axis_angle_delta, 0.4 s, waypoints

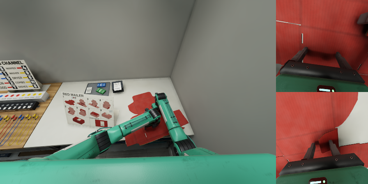R 594 -192 30, 0 0 -100, 29 -96 0, 49. L 456 -125 15, 0 0 -100, 29 -96 0, 100. Base. Head -2 49. Camera 130 -2 852, 65 -2 -76, -3 -100 0

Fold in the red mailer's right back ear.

right position: -0.2 0.6 -1.2; rotation: 0.26 0.96 0.04 0.2; gripper: 4.8
left position: -0.1 0.2 -1.1; rotation: -0.58 0.21 -0.79 0.6; gripper: 10.0
base: 0.0 0.0 0.0
head: 0.1 0.0
